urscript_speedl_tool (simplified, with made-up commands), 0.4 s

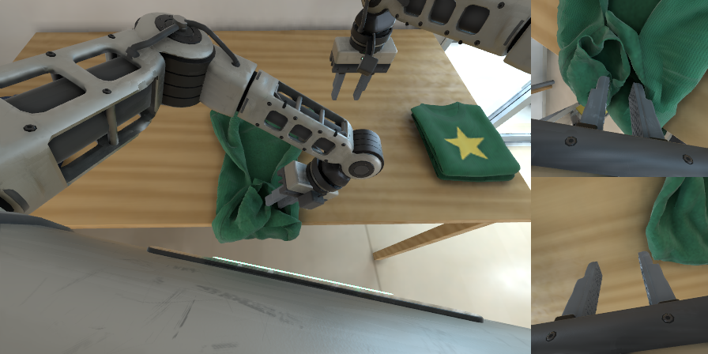R 192 380 427, 0 100 0, -100 0 0, 42. L 25 461 186, -59 81 -5, 80 59 7, 24. Base. Head 11 62. Camera 502, 0 88 47, 100 0 0

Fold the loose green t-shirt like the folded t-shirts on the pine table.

right: speedl(in_tool([0.000, 0.000, 0.000, 0.00, 0.00, 0.00]), a=5)
right: rq_move(158)
left: speedl(in_tool([0.010, -0.013, -0.105, -0.32, 0.00, 0.00]), a=5)
left: rq_move(181)
set_base([0.000, 0.000, 0.000])
set_head([0.00, 0.00])
